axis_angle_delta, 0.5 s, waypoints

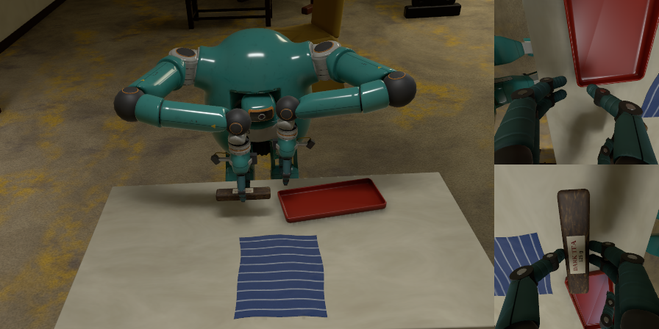R 421 -38 893, 0 0 -100, -100 -1 0, 32, tips 0 -25 145, 12 25 146, -12 25 146. L 322 87 876, 0 -5 -100, 100 1 0, 30, tips 0 24 145, 12 -23 146, -12 -23 146. Base. Camera 1494 70 1721, -82 -7 -56, -4 100 -6

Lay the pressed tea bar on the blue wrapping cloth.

right position: 0.4 0.2 -0.2; rotation: -0.39 0.92 -0.08 0.3; gripper: 1.7; thumb: 0.0 1.2 -0.4; index: 0.0 -1.0 -0.3; middle: 0.0 -0.9 -0.3
left position: 0.4 0.2 -0.2; rotation: -0.36 0.93 -0.03 0.3; thumb: 0.0 0.0 -0.1; index: 0.0 -0.1 0.0; middle: 0.0 -0.1 0.0
base: 10.5 4.8 -0.3
